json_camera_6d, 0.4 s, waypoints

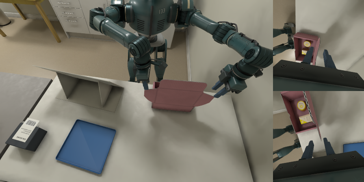R 49 -34 624, 18 59 79, -16 81 -57, 34. L 368 3 595, -17 55 82, -13 81 -57, 34. Base. Camera 738, -1 -55 -83
{"right": {"position": [0.049, -0.034, 0.624], "rotation": [0.970, 0.023, -0.241, -0.160, 0.809, -0.566], "gripper": 0.034}, "left": {"position": [0.368, 0.003, 0.595], "rotation": [0.976, 0.208, 0.066, -0.134, 0.810, -0.571], "gripper": 0.034}, "base": [0.000, 0.000, 0.000]}

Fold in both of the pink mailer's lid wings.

{"right": {"position": [0.051, -0.026, 0.631], "rotation": [0.971, 0.023, -0.239, -0.159, 0.809, -0.566], "gripper": 0.028}, "left": {"position": [0.367, 0.008, 0.604], "rotation": [0.976, 0.208, 0.067, -0.134, 0.810, -0.570], "gripper": 0.028}, "base": [0.000, 0.000, 0.000]}
